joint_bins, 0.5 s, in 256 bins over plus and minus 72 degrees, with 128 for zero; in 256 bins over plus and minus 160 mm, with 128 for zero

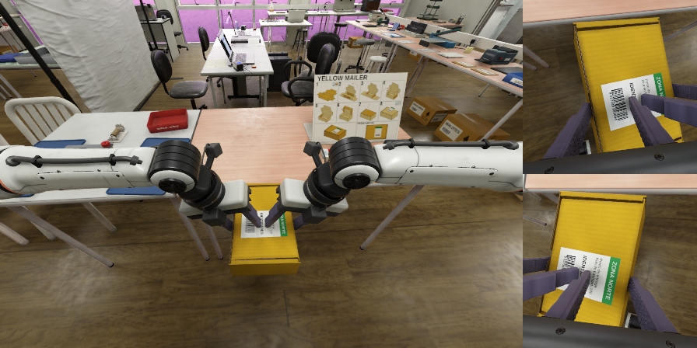R joints 86 41 -95 123 77 -67 -98, 393 -54 920, 15 31 -94, 7 -95 -30, 65. L joints 84 39 -92 124 74 -70 -93, 392 46 921, 17 -29 -94, -3 -96 29, 64. Torso joints 382. Base. Head 0 46. Camera 150 0 1352, 70 0 -72, 0 -100 0

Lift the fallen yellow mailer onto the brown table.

128 128 128 129 127 128 129 124 128 129 128 129 128 128 128 122 128 191 128 128 128 128
